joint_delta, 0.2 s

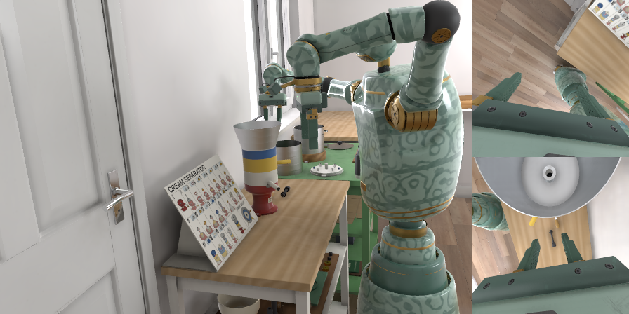R joints 95 81 -68 109 -116 119 100, 427 -387 338, 8 23 -97, 94 -33 0, 44. L joints 8 138 5 111 164 -91 45, 391 380 424, 0 0 -100, 0 -100 0, 110. Torso joints 288. Base. Camera 554 1473 662, 2 -97 -24, -100 0 -8

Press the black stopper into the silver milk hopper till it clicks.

R409569488511594334503500 L499500500500500500500500 B500500500
